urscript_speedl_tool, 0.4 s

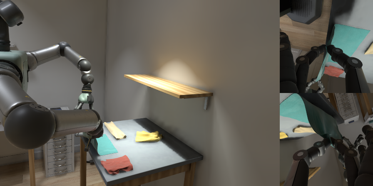R -204 437 932, -17 54 82, -98 -19 -8, 0, tips 0 0 142, 23 77 145, 0 9 150, -23 77 145. L -301 431 1135, 1 96 -27, 85 14 51, 0, tips 0 10 146, 23 -83 144, 0 -6 148, -23 -85 143. Base. Camera 560, 2 22 98, 100 -7 0

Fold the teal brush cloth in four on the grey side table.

speedl(in_tool([0.008, -0.034, 0.017, 0.15, 0.05, 0.40]), a=5) # right
rq_move(255) # right
set_thumb([0.000, 0.000, 0.000]) # right
set_index([0.000, 0.000, 0.000]) # right
set_middle([0.000, 0.000, 0.000]) # right
set_ring([0.000, 0.000, 0.000]) # right
speedl(in_tool([-0.001, 0.052, 0.017, 0.16, 0.03, -0.12]), a=5) # left
rq_move(254) # left
set_thumb([0.000, 0.000, 0.000]) # left
set_index([0.000, 0.000, 0.000]) # left
set_middle([0.000, 0.000, 0.000]) # left
set_ring([0.000, 0.000, 0.000]) # left
set_base([0.000, 0.000, 0.000])
